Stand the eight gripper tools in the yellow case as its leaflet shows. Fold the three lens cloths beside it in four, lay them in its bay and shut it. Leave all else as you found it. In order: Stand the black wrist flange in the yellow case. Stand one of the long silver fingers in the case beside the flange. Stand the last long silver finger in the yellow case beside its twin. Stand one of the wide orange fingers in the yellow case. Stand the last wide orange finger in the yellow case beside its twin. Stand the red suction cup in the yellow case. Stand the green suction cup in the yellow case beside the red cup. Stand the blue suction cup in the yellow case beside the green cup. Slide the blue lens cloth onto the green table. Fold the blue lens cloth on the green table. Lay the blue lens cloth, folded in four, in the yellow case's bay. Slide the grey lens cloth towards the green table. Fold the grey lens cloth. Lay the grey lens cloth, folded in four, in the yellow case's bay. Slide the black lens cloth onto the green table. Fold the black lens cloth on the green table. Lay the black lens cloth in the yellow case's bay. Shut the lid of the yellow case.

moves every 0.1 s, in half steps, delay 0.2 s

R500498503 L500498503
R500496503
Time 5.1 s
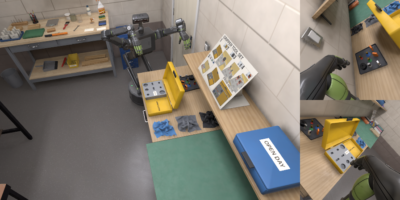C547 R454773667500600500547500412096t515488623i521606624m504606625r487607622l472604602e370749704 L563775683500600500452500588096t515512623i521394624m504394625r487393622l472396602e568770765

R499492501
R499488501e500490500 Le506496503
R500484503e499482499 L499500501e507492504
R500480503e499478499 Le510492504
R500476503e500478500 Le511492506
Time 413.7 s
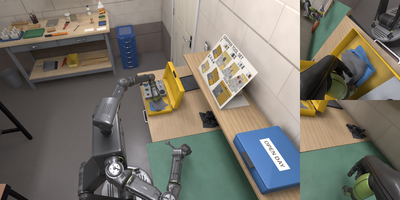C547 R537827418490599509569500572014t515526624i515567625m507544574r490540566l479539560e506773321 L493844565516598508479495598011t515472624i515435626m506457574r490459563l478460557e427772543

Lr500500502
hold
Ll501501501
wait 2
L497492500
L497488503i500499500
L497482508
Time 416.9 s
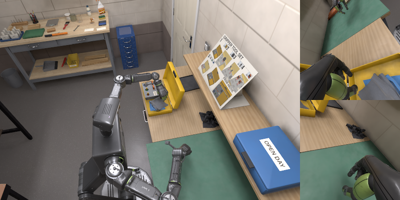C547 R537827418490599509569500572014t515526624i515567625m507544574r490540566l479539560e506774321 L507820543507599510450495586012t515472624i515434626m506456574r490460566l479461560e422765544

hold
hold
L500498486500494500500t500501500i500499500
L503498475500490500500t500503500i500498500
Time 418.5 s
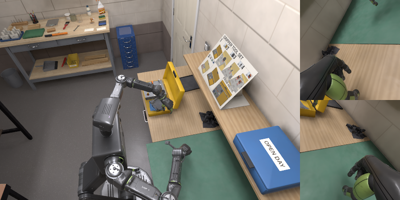C547 R537827418490599509569500572014t515526624i515567625m507544574r490540566l479539560e506773321 L519823508497600505411495544031t515485624i515421625m506456574r490460566l479461560e429763543

L564512474500468500500t500504500i500496500e570490480
L567512477500468500500t500505500i500495500
L570510477499470499500t500504500i500496500
L568512475499470499500t500505500i500496500
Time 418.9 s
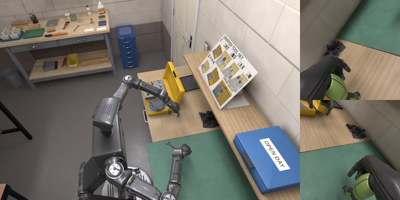C547 R537827418490599509569500572014t515526624i515567625m507544574r490540566l479539560e506773321 L533826502495600503403494523039t515490624i515416625m506456574r490460566l479461560e444762539

L570512477499468499500t500505500i500496500
L571514478497468500500t500504500i500496500
L570514480499472499500t500504500i500496500
L567516482500476500500i500497500e566508450
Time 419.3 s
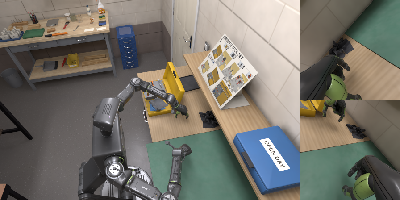C547 R537827418490599509569500572014t515526624i515567625m507544574r490540566l479539560e506773321 L549829497494600500400494500048t515496624i515410625m506456574r490460566l479461560e459763531

L568518484500482500500e563510444
L569520485500488500500t500502500i500498500e563518439
L569524488500490500500e560522433
L568522490501490499500e556528429
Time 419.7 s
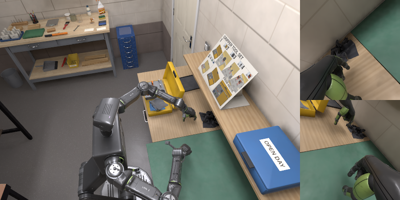C547 R537827418490599509569500572014t515526624i515567625m507544574r490540566l479539560e506773321 L564834493493600499401493485052t515499624i515407625m506456574r490460566l479461560e473766519

L561520491501492499500e553530426
L551518492500494500500
L537512495500496500500
L521508496501496499500
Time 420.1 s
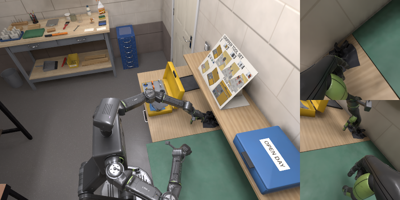C547 R537827418490599510569500572014t515526624i515567625m507544574r490540566l479539560e506773321 L578839491493600498402493479054t515500624i515406625m506456574r490460566l479461560e484771503

L507502499501498499500
hold
hold
hold
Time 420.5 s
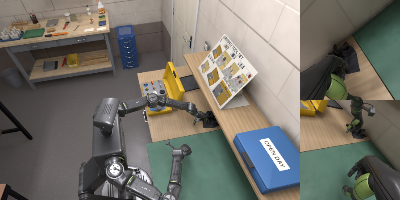C547 R537827418490599510569500572014t515526624i515567625m507544574r490540566l479539560e506773321 L582840491493600498403493478054t515500624i515406625m506456574r490460566l479461560e487773498

hold
hold
L496498501
hold
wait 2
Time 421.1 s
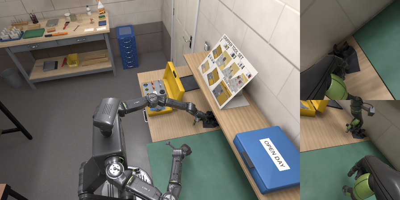C547 R537827418490599510569500572014t515526624i515567625m507544574r490540566l479539560e506773321 L581840491493600498403493478054t515500624i515406625m506456574r490460566l479461560e487773498

L499500499
L500502500
L501504499
L501506496
L503510494
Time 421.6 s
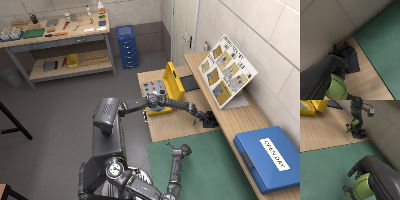C547 R537827418490599510569500572014t515526624i515567625m507544574r490540566l479539560e506773321 L582841491493600499403493478054t515500624i515406625m506456574r490460566l479461560e487774497

L504510496
L506510497
L503512497
L500514497
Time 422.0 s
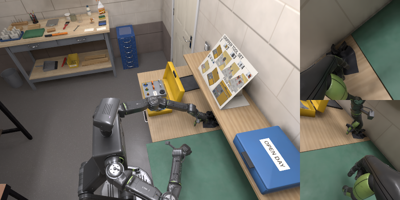C547 R537827418490599510569500572014t515526624i515567625m507544574r490540566l479539560e506773321 L584844490493600498403493478054t515500624i515406625m506456574r490460566l479461560e489777492

L499512499
L497512500
L496510499
L494506500
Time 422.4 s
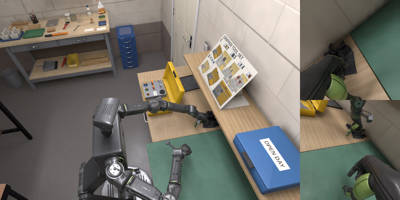C547 R537827418490599510569500572014t515526624i515567625m507544574r490540566l479539560e506773321 L585847490493600498403493478054t515500624i515406625m506456574r490460566l479461560e489779488

L496502501
L496500501
hold
hold
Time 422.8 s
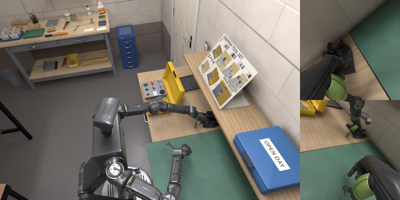C547 R537827418490599510569500572014t515526624i515567625m507544574r490540566l479539560e506773321 L585849490493600498403493478054t515500624i515406625m506456574r490460566l479461560e490780487

Li500499500
hold
L493498498
hold
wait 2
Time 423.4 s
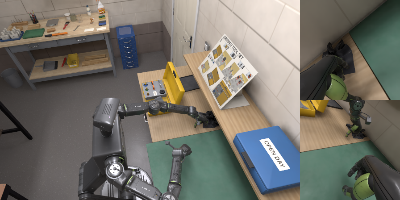C547 R537827418490599510569500572014t515526624i515567625m507544574r490540566l479539560e506773321 L584849490493600499403493478054t515500624i515405625m506456574r490460566l479461560e489780488

L492498497
L489498494i500501501
L487498493
L485498490
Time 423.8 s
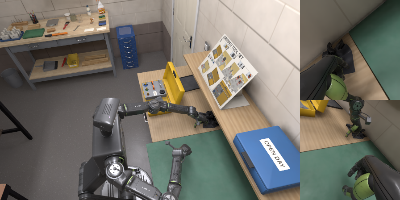C547 R537827418490599510569500572014t515526624i515567625m507544574r490540566l479539560e506773321 L584849489493600499403493478055t515500624i515404625m506456574r490460566l479461560e489780490

L480498488
L479498487i501502500
L479500484
L479500484
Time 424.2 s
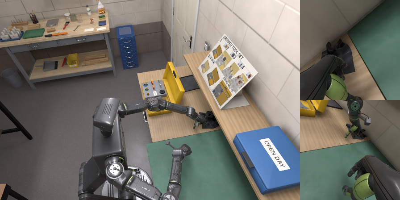C547 R537827418490599510569500572014t515526624i515567625m507544574r490540566l479539560e506773321 L581849487493600499403493478054t515500624i515405626m506456574r490460566l479461560e487778496

L480500483i500502500
L480500486
L479500484i500502500e500490508
L480500486
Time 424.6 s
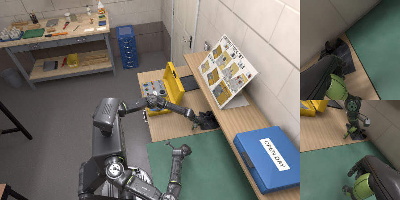C547 R537827418490599510569500572014t515526624i515567625m507544574r490540566l479539560e506773321 L577849483494600499403494478054t515500624i515406625m506456574r490460566l479461560e485777500

L480500483
L479500481
L480500483
L482500484
